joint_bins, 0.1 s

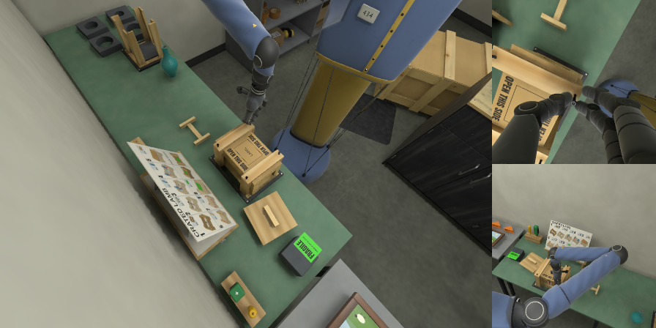R joints 103 54 -121 134 -74 -13 -13, 536 -314 227, 6 -8 -100, -100 -1 -6, 9, tips 0 -14 177, 15 23 178, -15 12 178. Torso joints 868. Base. Camera 1121 -84 1059, -40 -15 -90, -47 88 6

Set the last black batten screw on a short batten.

128 128 128 128 128 128 128 10 128 128 128 128 128 128 128 128 128 128 128 128 128
